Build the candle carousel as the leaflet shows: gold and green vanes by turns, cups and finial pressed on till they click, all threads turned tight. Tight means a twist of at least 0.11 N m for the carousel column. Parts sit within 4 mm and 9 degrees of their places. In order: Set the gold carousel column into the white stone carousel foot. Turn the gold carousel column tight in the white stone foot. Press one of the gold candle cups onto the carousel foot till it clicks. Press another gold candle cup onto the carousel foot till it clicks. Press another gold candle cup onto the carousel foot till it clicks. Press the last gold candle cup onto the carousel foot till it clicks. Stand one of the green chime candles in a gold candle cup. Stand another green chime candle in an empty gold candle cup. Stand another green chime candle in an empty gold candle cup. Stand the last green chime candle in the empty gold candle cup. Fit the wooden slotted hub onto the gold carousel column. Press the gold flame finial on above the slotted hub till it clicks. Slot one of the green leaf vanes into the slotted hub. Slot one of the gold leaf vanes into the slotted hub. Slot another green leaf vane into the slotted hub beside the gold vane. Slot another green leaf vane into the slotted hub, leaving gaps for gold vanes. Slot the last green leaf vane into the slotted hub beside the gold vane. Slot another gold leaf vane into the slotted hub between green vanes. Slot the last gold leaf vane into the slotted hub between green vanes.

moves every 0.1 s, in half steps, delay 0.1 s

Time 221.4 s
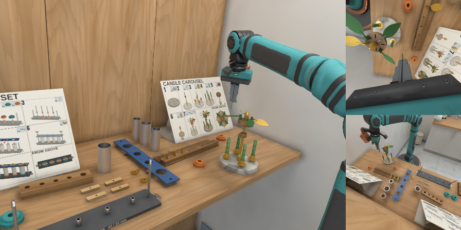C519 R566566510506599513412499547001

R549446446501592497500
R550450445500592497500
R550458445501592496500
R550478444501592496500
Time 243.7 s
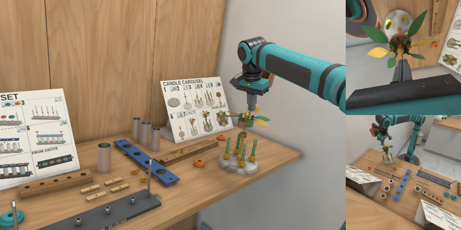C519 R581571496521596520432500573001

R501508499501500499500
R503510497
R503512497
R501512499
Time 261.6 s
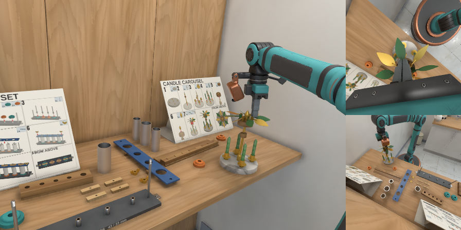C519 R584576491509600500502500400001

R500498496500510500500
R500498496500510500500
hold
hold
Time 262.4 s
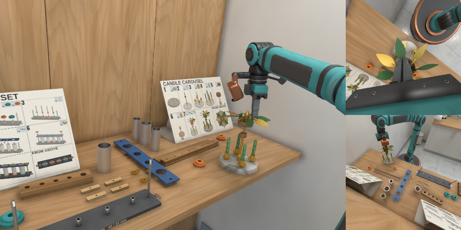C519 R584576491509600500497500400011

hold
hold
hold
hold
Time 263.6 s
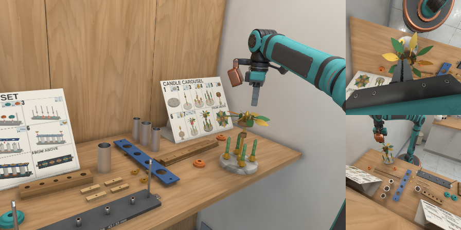C519 R581565493504600498456500410003

R485494511507590508500
R487498513508590507500
R486500514509588506500
R488504513509588504504
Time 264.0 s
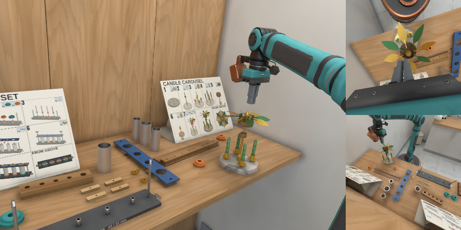C519 R579564496499600501416500446004

R488512514510588503500
R489524513510584502500
R494536509508558502500
R498540504504530500500
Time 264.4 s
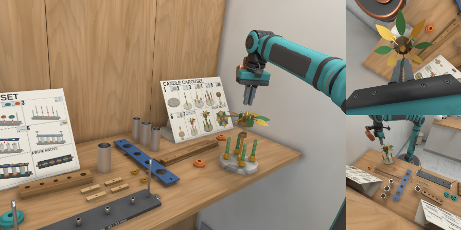C519 R577567498500600507400500495007

R500530498
hold
R500502498502500500500
hold
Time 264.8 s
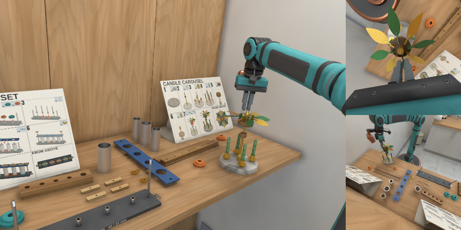C519 R576572499500600508400500503007

R502498498
hold
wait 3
R502506498
R502512498
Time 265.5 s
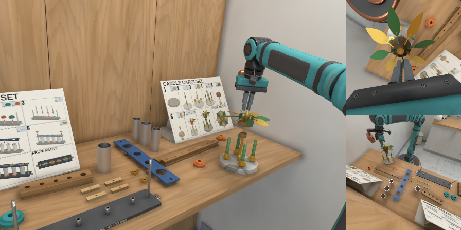C519 R576572499500600509400500503007

R502518498
R500516498
R500512498
hold
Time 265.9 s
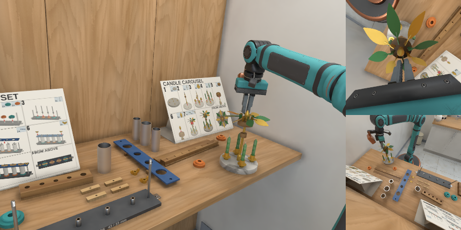C519 R577575499500600509400500503007

hold
hold
R502498498500500500493
hold
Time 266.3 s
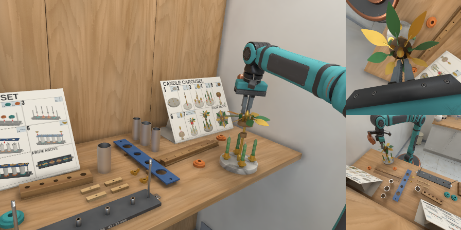C519 R576576499500600509400500503007

hold
hold
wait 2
R500498498500500500510
R500498498500500500506
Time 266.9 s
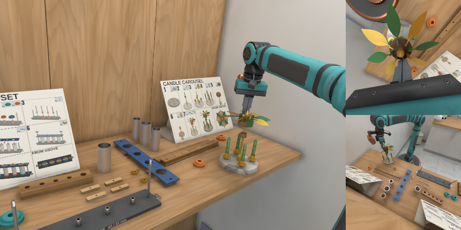C519 R576576499500600509400500503001

hold
hold
hold
hold
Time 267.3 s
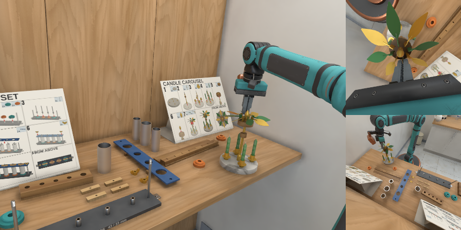C519 R576576499500600509400500503003

hold
hold
hold
hold
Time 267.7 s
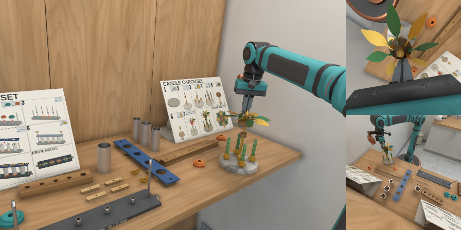C519 R576576499500600509400500503003

R502482498
R502470498500500500505
R502472498
hold
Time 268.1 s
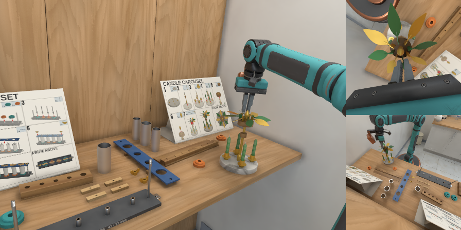C519 R576573499500600509400500503006

hold
R500498496
hold
hold
hold
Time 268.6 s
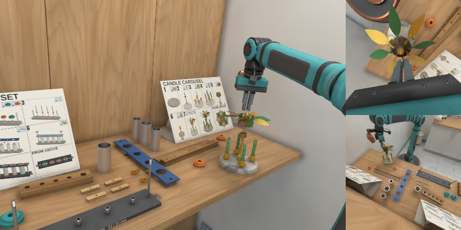C519 R576572499500600509400500503006

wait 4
R500504500
R500512500
R502518498
R502516498
R502510496
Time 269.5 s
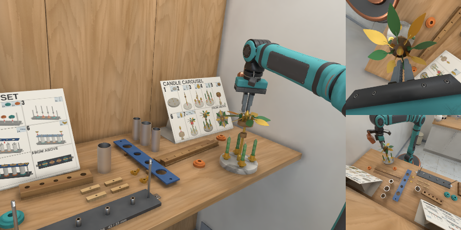C519 R576574499500600509400500503006

hold
hold
hold
R500498498500500500494
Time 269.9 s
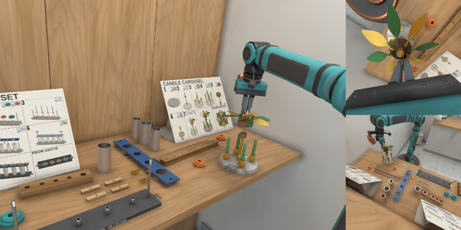C519 R576576499500600509400500503006

hold
hold
hold
R502496498
hold
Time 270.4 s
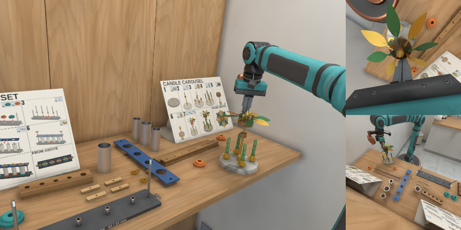C519 R576576499500600509400500503001

hold
hold
hold
hold
hold
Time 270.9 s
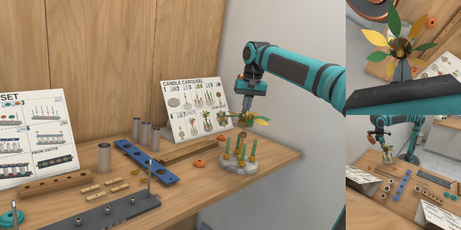C519 R576576499500600509400500503001

R500496498500500500510
R500496498500500500506
hold
R502498498
hold
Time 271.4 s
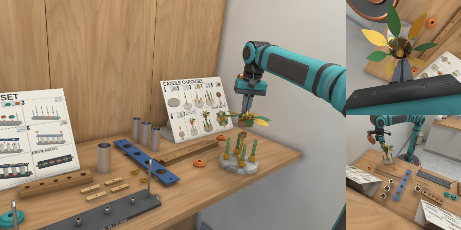C519 R576575499500600509400500503003

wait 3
R500480498
R500462496500496500500
R496444494500476500500
R494440490500452500500
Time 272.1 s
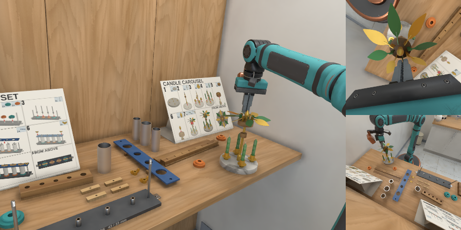C519 R576573499500600509400500502003

R490452488500430500500
R487470485500418500500
R485484483500412500500
R485490482500412500504
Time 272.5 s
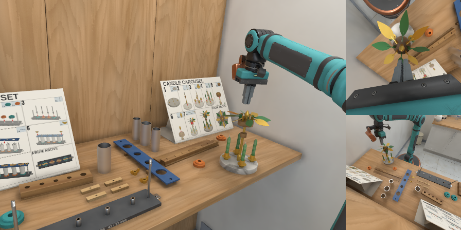C519 R575565497498600508405500468003

R486494484502412501500
R487496484501410503500
R488500484499410501500
R489504483500410500504
